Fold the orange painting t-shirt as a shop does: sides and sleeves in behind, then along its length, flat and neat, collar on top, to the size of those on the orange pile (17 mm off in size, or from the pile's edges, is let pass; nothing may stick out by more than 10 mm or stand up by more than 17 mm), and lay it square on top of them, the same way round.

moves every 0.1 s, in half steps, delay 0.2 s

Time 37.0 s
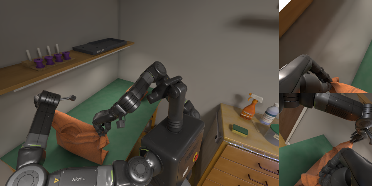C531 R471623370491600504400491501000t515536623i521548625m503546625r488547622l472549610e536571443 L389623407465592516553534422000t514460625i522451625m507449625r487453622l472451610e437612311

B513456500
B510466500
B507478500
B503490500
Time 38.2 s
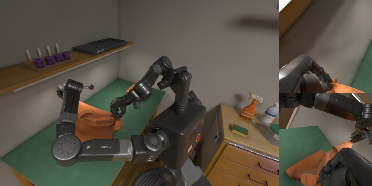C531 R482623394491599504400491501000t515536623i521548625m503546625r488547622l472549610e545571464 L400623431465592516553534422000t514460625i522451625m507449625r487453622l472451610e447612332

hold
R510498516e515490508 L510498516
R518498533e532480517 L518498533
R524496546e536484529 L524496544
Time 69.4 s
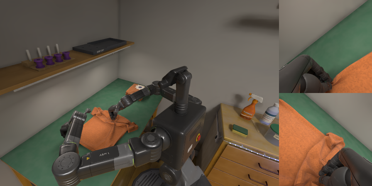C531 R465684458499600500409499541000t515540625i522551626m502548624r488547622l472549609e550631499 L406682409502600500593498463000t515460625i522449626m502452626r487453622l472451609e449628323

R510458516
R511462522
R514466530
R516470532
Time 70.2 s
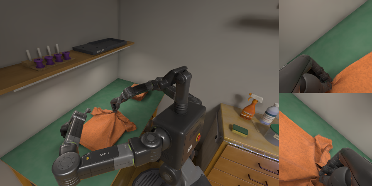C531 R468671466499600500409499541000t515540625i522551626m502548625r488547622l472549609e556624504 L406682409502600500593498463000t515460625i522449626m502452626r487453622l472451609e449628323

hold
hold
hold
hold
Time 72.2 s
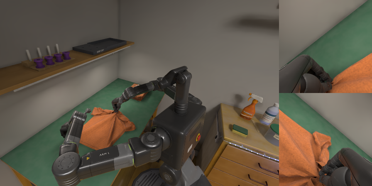C531 R470675469499600500409499541000t515540625i522551626m502548625r488547622l472549609e558626505 L406682409502600500593498463000t515460625i522449626m502452626r487453622l472451609e449628323

R505524505
R503514505
hold
hold
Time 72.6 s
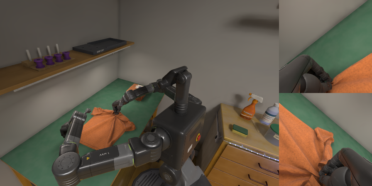C531 R470682470499600500409499541000t515540625i522551626m502548625r488547622l472549609e559630505 L406682409502600500593498463000t515460625i522449626m502452626r487453622l472451609e449628323

hold
Rt506541477
Rt504530485i497484492m502496497r499505500l499505501
Rt501505496i499504500m501510501r499513502l498516501
Rt500485500i499517501m500517501r499521500l500519500
Rt500479500i498519500m501517500r500515500l501515500
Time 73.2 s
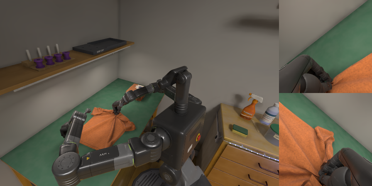C531 R470682471499600500409499541000t515542624i524552626m503551625r487552622l471555610e560630505 L406682409502600500593498463000t515460625i522449626m502452626r487453622l472451609e449628323

Rt500479502i498519499m502516500r501508499l501508499
Rt500491501i499508499m501509500r501507499l501507499
Rt500498500i500502499m501504500
Ri500498500r500504500
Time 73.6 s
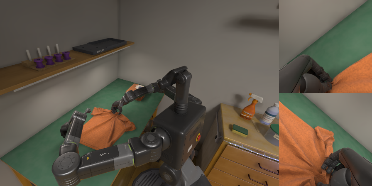C531 R470682471499600500409499541036t515521625i521573625m504571625r487568622l472571609e560630505 L406682409502600500593498463000t515460625i522449626m502452626r487453622l472451609e449628323

hold
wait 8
R502496500
R504484501
R503468505
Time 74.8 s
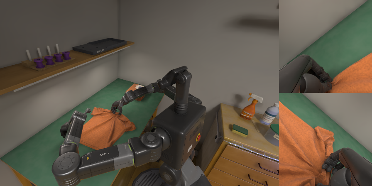C531 R470682471499600500409499541034t515522624i521571625m504572625r487572622l473574609e560630505 L406682409502600500593498463000t515460625i522449626m502452626r487453622l472451609e449628323

R507456509
R510454514
R513452520
R516452527
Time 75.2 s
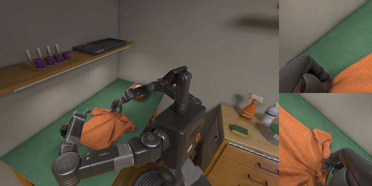C531 R471676472499600500409499541034t515522624i521571625m504572625r487572622l473574609e561626506 L406682409502600500593498463000t515460625i522449626m502452626r487453622l472451609e449628323

R521456535
R525462540
R525468540
R523476536
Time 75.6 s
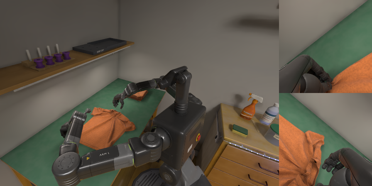C531 R474668478499600500409499541034t515522624i521571625m504572625r487572622l473574609e567622509 L406682409502600500593498463000t515460625i522449626m502452626r487453622l472451609e449628323

R515486522
hold
hold
hold
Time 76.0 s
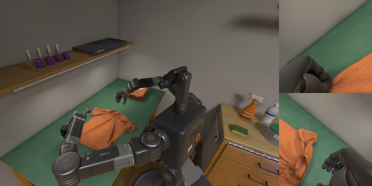C531 R478664484499600500409499541034t515522624i521571625m504572625r487572622l473574609e571621511 L406682409502600500593498463000t515460625i522449626m502452626r487453622l472451609e449628323

R504498501
R502498500502500500500t500495500i500506500m500505500r500505500l500505500
R501500496502502500500t500489500i500511500m500511500r500511500l500509500
R495502491502504498500t500485500i500515500m500515500r500514500l500515500
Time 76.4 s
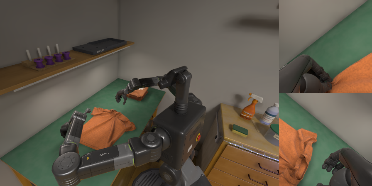C531 R477664484499600501409499541036t515521624i521572626m504573625r487573622l473575609e571621511 L406682409502600500593498463000t515460625i522449626m502452626r487453622l472451609e449628323

R493504489505504497500t500483500i500517500m500517500r500516500l500515498
R491504489505504497500t500482500i500517500m500517500r500517500l500512497
R493504489504504499500t500482499i500514500m500517500r500518500l500510496
R491504489504504499500
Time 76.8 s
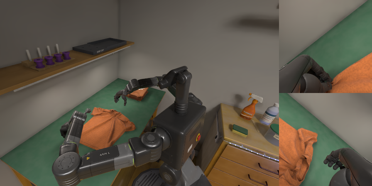C531 R476665482501600503410499544077t515501625i521593626m504593625r487593622l473593608e567620509 L406682409502600500593498463000t515460625i522449626m502452626r487453622l472451609e449628323

R491504489506506499500i500505499l499507496
R490506486506506497500t500499500
R490506484506506497500
R490506484506506497500
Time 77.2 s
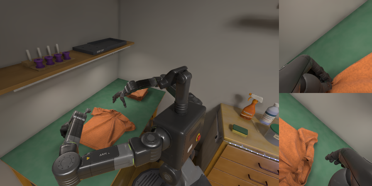C531 R474666480502600507412499547096t515489623i521603625m504604625r487605622l472600605e562620507 L406682409502600500593498463000t515460625i522449626m502452626r487453622l472451609e449628323

R488506484506506497500
R488506484506506497500
R488506484506506497500
R490506484506506497500
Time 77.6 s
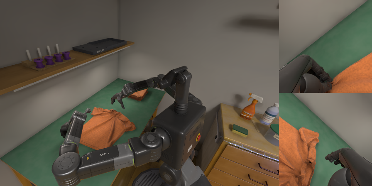C531 R471667477505599511414499550096t515490624i521603625m504604625r487605622l472600605e558619504 L406682409502600500593498463000t515460625i522449626m502452626r487453622l472451609e449628323

R490506486506508497500
R490506484506506497500
R490506486506506497500
R490506486505506497500
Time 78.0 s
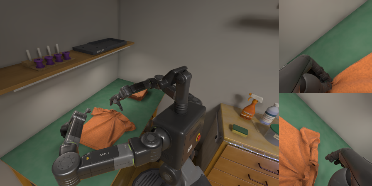C531 R468669474509598515416499555096t515490624i521603625m504604625r487605622l472600605e550619499 L406682409502600500593498463000t515460625i522449626m502452626r487453622l472451609e449628323

R490506486505506497500
R492506487505504497500
R493504489504504499500
R493502491504504499500
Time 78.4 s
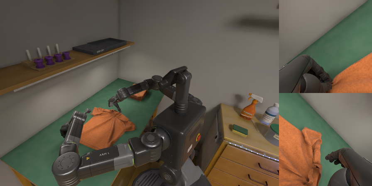C531 R466671471512598518418499558096t515490624i521603625m504604625r487605622l472600605e545619495 L406682409502600500593498463000t515460625i522449626m502452626r487453622l472451609e449628323

R493502491504504499500
R497502494
hold
hold
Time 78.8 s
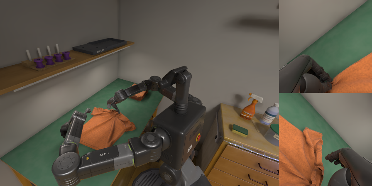C531 R464672469514597521420498560096t515490624i521603625m504604625r487605622l472600605e542619492 L406682409502600500593498463000t515460625i522449626m502452626r487453622l472451609e449628323

R502498500500500500500
hold
R502500500
R502518498
R502538498
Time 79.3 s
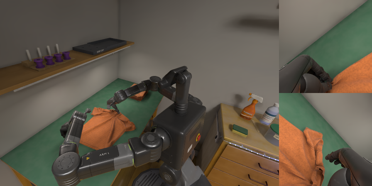C531 R464672469514597521420499560096t515490624i521603625m504604625r487605622l472600605e542619492 L406682409502600500593498463000t515460625i522449626m502452626r487453622l472451609e449628323

R502546498
R502540500
R502532498
R502524498502500502500
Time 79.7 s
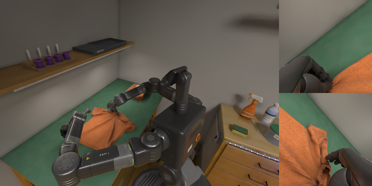C531 R464681469514597521420499560096t515490624i521603625m504604625r487605622l472600605e541623492 L406682409502600500593498463000t515460625i522449626m502452626r487453622l472451609e449628323

R502516500
R504510501
hold
hold
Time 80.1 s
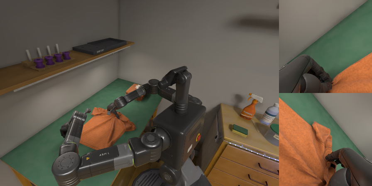C531 R464685469513597521420498560096t515490624i521603625m504604625r487605622l472600605e541625491 L406682409502600500593498463000t515460625i522449626m502452626r487453622l472451609e449628323

Ri500502499
hold
R505500507
R509500511500498500500
R510498516500496500500i500504499e510508512
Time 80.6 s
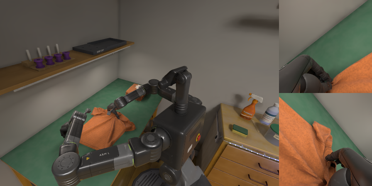C531 R464685469513597521420498560096t515489624i521602625m504605625r487605622l472600605e541626492 L406682409502600500593498463000t515460625i522449626m502452626r487453622l472451609e449628323

R512498518500496500500
R513500520500496500500i500505498
R513498522500496500500
R513500522500496500500
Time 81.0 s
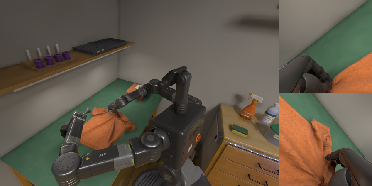C531 R466685473513597522418498558096t515489623i521604625m504605625r487605622l472600605e544626495 L406682409502600500593498463000t515460625i522449626m502452626r487453622l472451609e449629323

R513500522500496500500
R515500524500494500500
R514500526
R514500526500496500500t499502501
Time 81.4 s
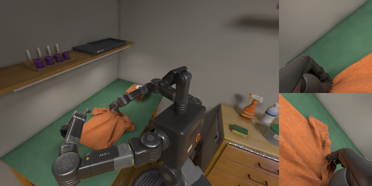C531 R468685477512597522416498555096t516489623i521603625m504605625r487605622l472600605e548626498 L406682409502600500593498463000t515460625i522449626m502452626r487453622l472451609e449629323

R515500524500494500500i500504498
R515500524500494500500
R514498526500494502500i500502499
R516500527502494502500
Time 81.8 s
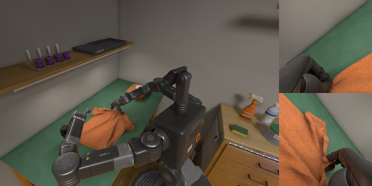C531 R470685482512597522415498552096t516489623i521603625m504605625r487605622l472600605e553626501 L406682409502600500593498463000t515460625i522449626m502452626r487453622l472451609e449629323

R515500524t498502501i500502500
R515500522500496500500
R513502522500494500500
R513500522t497502501
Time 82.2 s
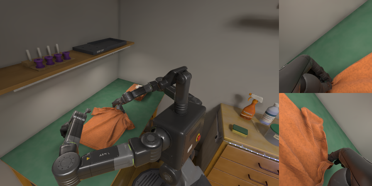C531 R473685487511597522413498549096t516489623i521603625m504605625r487605622l472600605e557625504 L406682409502600500593498463000t515460625i522449626m502452626r487453622l472451609e449629323

R513500522502494500500
R511500520
R510500516500496502500
R508498513500496502500
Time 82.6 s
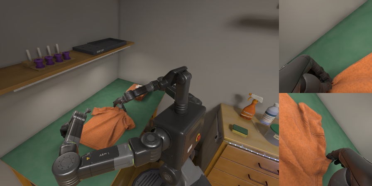C531 R475685491510597523411498546096t513491624i521604625m504605625r487605622l472600605e561625507 L406682409502600500593498463000t515460625i522449626m502452626r487453622l472451609e449629323

R507498511t501499500
R505498505t502499500
Rt502499500
hold
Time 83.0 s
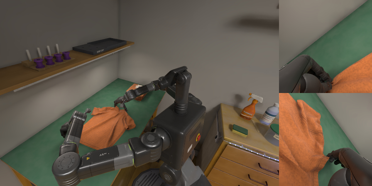C531 R476685493509597523411498545096t515490624i521604625m504605625r487605622l472600605e563625508 L406682409502600500593498463000t515460625i522449626m502452626r487453622l472451609e449629323

hold
R503490505t500505501i500492501m500495500r500496500l500494503
R507482509498500502500t500511501i500487501m500490500r500490500l500490504
R508476513496500501500t500513500i500487500m500488500r500489500l500489504
R508476515496500501500t500510500i500489500m500488500r500489500l500490502
R506478517496500501500t500509500i500489500m500488500r500489500l500489500
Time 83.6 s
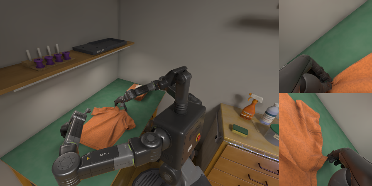C531 R477684494509597522411498545082t515498625i521593626m504597625r487598622l472592608e565624509 L406682409502600500593498463000t515460625i522449626m502452626r487453622l472451609e449629323

R505480519496500501500t500512500i500488500m500488500r500489500l500489500
R503482521494500503500t500511500i500489500m500488500r500489500l500491500
R501482524494500503500t500509500i500495500m500488500r500488500l500495500
R500484526494500503500t500509500i500495500m499495500r500490500
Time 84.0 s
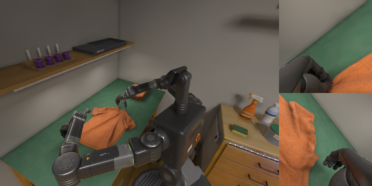C531 R477680497508598520411498545058t515509625i521581626m504584625r487585622l472579609e568623510 L406682409502600500593498463000t515460625i522449626m502452626r487453622l472451609e449629323

R496484528494500503500t500503500i500496500m499495500r500494500
R494484529494502503500t500504500
R490484531494502503500t500503499i500498499
R487484535494500503500t500509498i500495499m500497499
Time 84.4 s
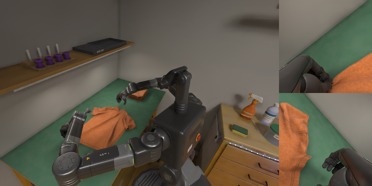C531 R477677502506599515411499545038t515520625i521573626m504574625r487573622l472574609e571622511 L406682409502600500593498463000t515460625i522449626m502452626r487453622l472451609e449629323

R485486534494500503500t500501500i501500500m501500500
R483488536494500503500
R479488535494500503500i500502501
R477490535494500503500
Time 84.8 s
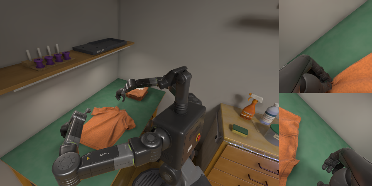C531 R474674509504599510411499546029t515526624i521569625m504570625r487572622l472574609e571622511 L406682409502600500593498463000t515460625i522449626m502452626r487453622l472451609e449629323

R475492535494500503500
R475494533494500503500
R475494533495502503500
R475494531495502503500
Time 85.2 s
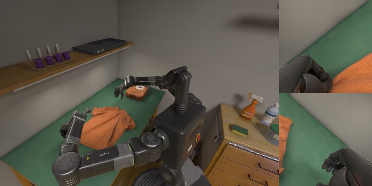C531 R468673516503600505411500545033t515523625i521571626m505571625r487572622l472574609e568622510 L406682409502600500593498463000t515460625i522449626m502452626r487453622l472451609e449629323

R476494527495500503500
R478496525496500501500
R481498522498500502500
R488498512
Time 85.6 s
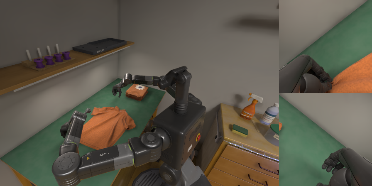C531 R462672523501600501411500546033t515523625i521571626m505571625r487572622l472574609e562624507 L406682409502600500593498463000t515460625i522449626m502452626r487453622l472451609e449629323

R497498504500500502500
R504496501
hold
hold
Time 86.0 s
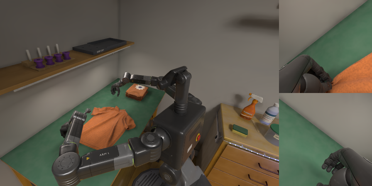C531 R460672525500600500411500546033t515523625i521571626m505571625r487572622l472574609e560624506 L406682409502600500593498463000t515460625i522449626m502452626r487453622l472451609e449629323

R502498498
hold
L503498505 B500500501
L505496511500502500500 B500500503
L506496517 B500500506
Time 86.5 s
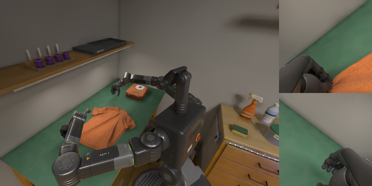C531 R460672525500600500411500546033t515523625i521571626m505571625r487572622l472574609e560624506 L406682409502600500593498463000t515460625i522449626m502452626r487453622l472451609e449629323

L505496521500504500500 B500500509
L506498527500506502500 B500500512
L509498534500506502500 B500501514
L511496540500506500500 B500501516
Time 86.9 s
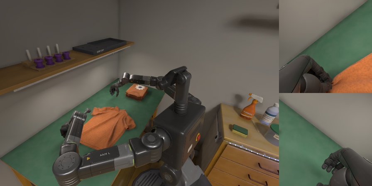C531 R456672522500600500410500544033t515523625i521571626m505571625r487572622l472574609e557624506 L406682409502600500593498463000t515460625i522449626m502452626r487453622l472451609e449629323

L510496542500506500500 B500501518
L510498546500508500500 B500500519
L513498550500510500500 B500500520
L513496554500510500500 B500500522
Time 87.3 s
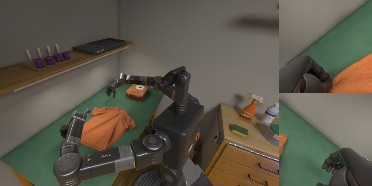C531 R449672515500600500408500539033t515523625i521571626m505571625r487572622l472574609e551624505 L406682409502600500593498464000t515460625i522449626m502452626r487453622l472451609e450630323

L512496556500510500500 B500501523
L512498556500510500500 B501501523
L514498557500510502500 B501501523
L513498554500508502500e490496545 B500500523
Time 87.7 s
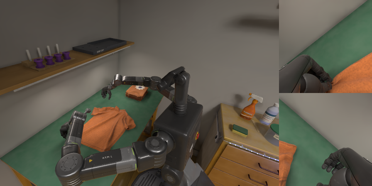C531 R441672508500600500406500533033t515523625i521571626m505571625r487572622l472574609e545624503 L406682409502600499593498463000t515460625i522449626m502452626r487453622l472451609e451630323

L514496557500510500500 B500500523
L513494554502510500500 B500501523
L511498552502508500500 B500501521
L509500548500508500500 B500500520
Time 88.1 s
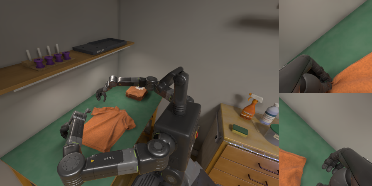C531 R432672497500600500403500526033t515523625i521571626m505571625r487572622l472574609e534624500 L406682408502600499593498463000t515460625i522449626m502452626r487453622l472451609e453630323

L510498546500508500500 B500500518
L511496540500506502500 B500501517
L509496536500506502500 B500501515
L508496529500506500500 B500500513
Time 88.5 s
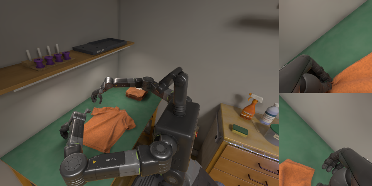C531 R425672489500600500402500520033t515523625i521571626m505571625r487572622l472574609e527624498 L406682408502600499593498464000t515460625i522449626m502452626r487453622l472451609e455631324

L507498525 B500500510
L505498519500504500500 B500500507
L503498510 B500500505
L503496505
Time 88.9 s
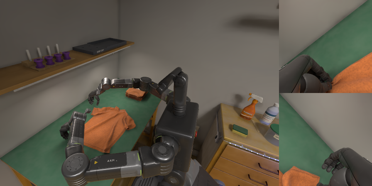C531 R422672484500600500401500517033t515523625i521571626m505571625r487572622l472574609e523624496 L406682408502600499593498464000t515460625i522449626m502452626r487453622l472451609e456631324

hold
hold
L502498500
hold
hold
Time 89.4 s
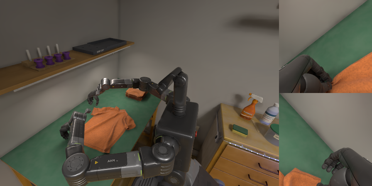C531 R421672483500600500401500517033t515523625i521571626m505571625r487572622l472574609e523624496 L406682408502600499593498464000t515460625i522449626m502452626r487453622l472451609e456631324

hold
R504516503500498500500
R505534507500496500500
R507542509500496500500
R505536509500496500500
